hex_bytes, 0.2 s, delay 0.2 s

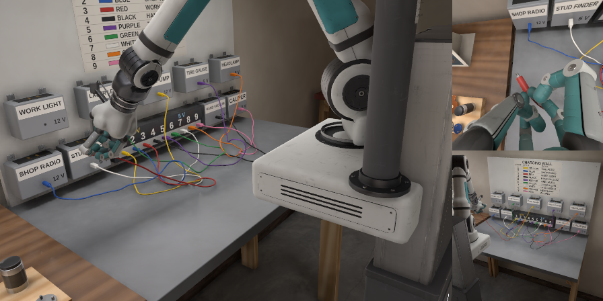R -319 318 849, -55 81 21, 83 56 1, 14, tips 0 28 99, 25 -8 108, 8 1 140, -9 2 142, -25 -8 109. Base. Camera 526, -2 36 93, 100 5 0

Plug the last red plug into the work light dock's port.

8A07028477A988899DFFF800800800800800800800800800800800800800800800800800800
